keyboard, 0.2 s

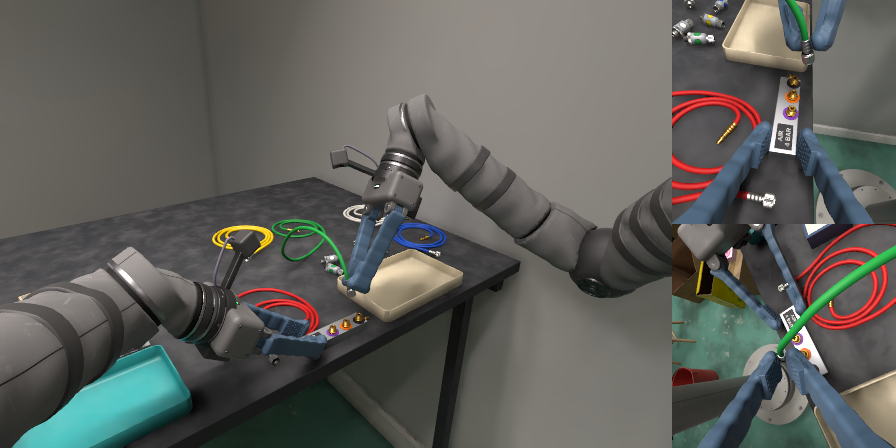R 34 306 510, -36 80 -48, -33 37 87, 6. L -37 373 465, 64 59 50, 61 0 -79, 27. Camera 396, 1 39 92, 100 -1 0

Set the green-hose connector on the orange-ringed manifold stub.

R> d3 f5 s4 i5 q5 j4 x1 L> x26
